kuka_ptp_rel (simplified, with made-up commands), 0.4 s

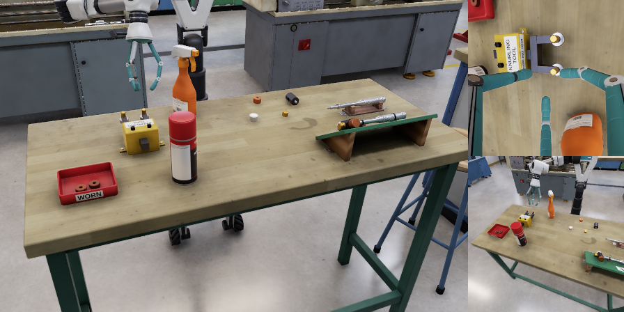R joints 71 59 -64 113 63 -91 -101, 642 -338 1135, 39 -9 -92, -79 48 -38, 50, tips 0 -31 199, 27 16 200, -27 15 200. Torso joints 480. Base. Camera 1988 -496 1714, -79 29 -54, 32 95 3

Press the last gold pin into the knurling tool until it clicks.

PTP_REL {A1 -2.49, A2 3.60, A3 -0.14, A4 7.59, A5 -7.89, A6 2.84, A7 4.87}
